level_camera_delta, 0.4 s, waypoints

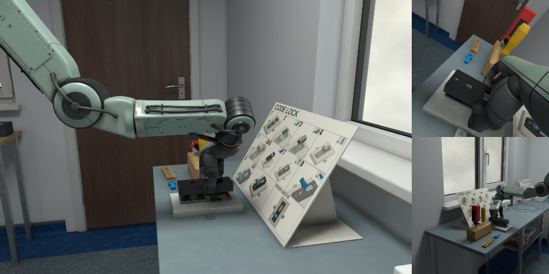R -6 343 810, -17 99 -3, -17 0 98, 27, tips 22 25 129, 22 87 130, 8 54 76, -13 51 67. Base. Camera 398, 0 24 97, 100 1 0

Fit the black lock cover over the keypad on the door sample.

R500511500500500500485t501515495i502486495m500499500r500500500 B500500500
